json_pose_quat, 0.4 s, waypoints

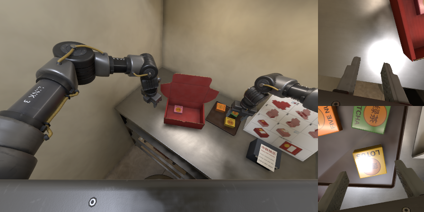R 513 -472 931, 0 0 -100, -36 -93 0, 74. L 564 39 1001, 13 -2 -99, -67 -74 -7, 34. Base. Head 0 54. Camera 123 0 1593, 58 0 -81, 0 -100 0
{"right": {"position": [0.513, -0.472, 0.931], "rotation": [0.001, 0.983, -0.183, 0.000], "gripper": 0.074}, "left": {"position": [0.564, 0.039, 1.001], "rotation": [0.013, -0.930, 0.361, -0.067], "gripper": 0.034}, "base": [0.000, 0.000, 0.000], "head": [-0.001, 0.950]}

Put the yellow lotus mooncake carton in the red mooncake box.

{"right": {"position": [0.508, -0.467, 0.879], "rotation": [0.001, 0.982, -0.187, 0.000]}, "left": {"position": [0.564, 0.038, 1.001]}, "head": [0.002, 0.949]}
